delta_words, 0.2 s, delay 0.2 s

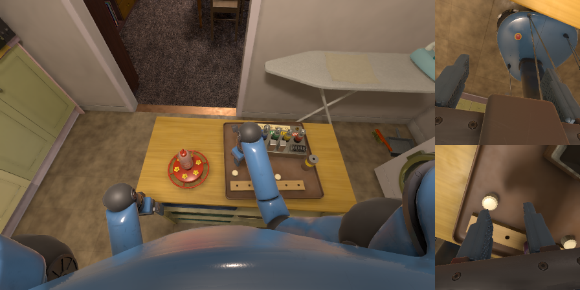R 105 727 347, 0 100 4, 82 -2 58, 41. L -261 719 126, 0 100 0, 100 0 10, 94. Base. Camera 836, 0 86 50, 100 0 0

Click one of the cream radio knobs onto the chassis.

R left 20 down 25 near 25 tipnear 2 L right 0 B500500500
